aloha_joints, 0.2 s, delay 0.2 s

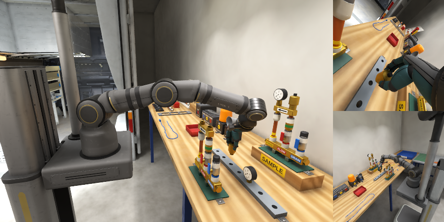R joints 17 68 2 39 35 81 -107, 601 -48 107, 1 0 -100, 12 99 0, 26, tips 13 19 104, 20 58 105, 6 58 105. Torso joints 586. Base. Camera 188 -637 447, 20 94 -27, 98 -21 -1
[0.292, 1.183, 0.035, 0.687, 0.612, 1.414, -1.872, 0.32, 0.013, 0.019, 0.104, 0.020, 0.058, 0.105, 0.006, 0.058, 0.105, 0.586, 0.000, 0.000, 0.000]

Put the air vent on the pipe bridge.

[0.326, 1.031, 0.055, 0.651, 0.548, 1.706, -1.961, 0.13, 0.014, 0.034, 0.100, 0.019, 0.051, 0.103, 0.005, 0.051, 0.102, 0.586, 0.000, 0.000, 0.000]
